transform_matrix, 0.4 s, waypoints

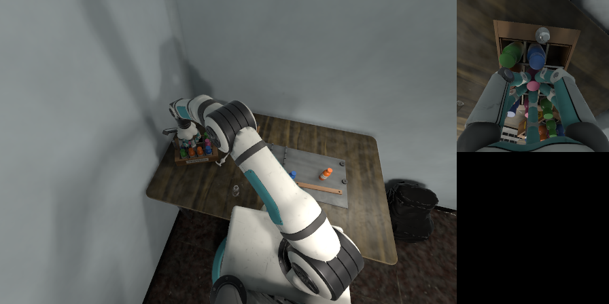R 510 510 106, 0 0 -100, 88 -47 0, 23, tips 0 -19 146, 19 -6 146, 12 16 146, -11 16 146, -18 -5 146. Base. Camera 9 204 923, 51 10 -86, 20 -98 0
matrix: 0.466 0.885 0.003 0.510 0.885 -0.466 0.000 0.510 0.001 0.003 -1.000 0.106; gripper: 0.023; thumb: 0.000 -0.019 0.146; index: 0.019 -0.006 0.146; middle: 0.012 0.016 0.146; ring: -0.011 0.016 0.146; little: -0.018 -0.005 0.146
base: 0.000 0.000 0.000

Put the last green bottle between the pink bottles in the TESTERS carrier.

matrix: 0.462 0.887 0.002 0.508 0.887 -0.462 -0.001 0.506 0.001 0.002 -1.000 0.132; gripper: 0.026; thumb: 0.000 -0.022 0.146; index: 0.021 -0.007 0.146; middle: 0.013 0.017 0.146; ring: -0.012 0.018 0.146; little: -0.020 -0.006 0.146
